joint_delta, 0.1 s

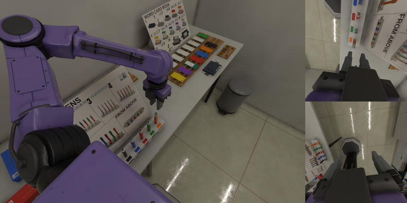R joints 170 40 42 112 -1 -108 80, 380 -188 416, 0 0 -100, 0 -100 0, 94. L joints 131 62 47 128 -53 -90 -101, 399 235 177, 0 0 -100, 8 100 0, 26. Torso joints 765. Base. Head 36 54. Camera 109 43 671, 48 35 -81, 59 -81 0

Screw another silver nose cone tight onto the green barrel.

L568487474436578455644500 B500500500 E499500
